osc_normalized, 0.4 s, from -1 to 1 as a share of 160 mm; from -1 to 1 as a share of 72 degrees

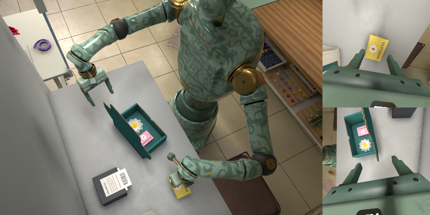R 586 -57 217, -10 43 -90, 98 19 -2, 86. L 450 397 87, 0 0 -100, -100 5 0, 65. Base. Camera 688 478 1117, -30 -36 -88, -85 51 8

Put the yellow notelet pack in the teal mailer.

[0.000, 0.000, 0.000, 0.000, 0.000, 0.000, -0.57, -0.011, 0.063, -0.179, -0.002, 0.005, -0.027, -0.18, 0.000, 0.000, 0.000]
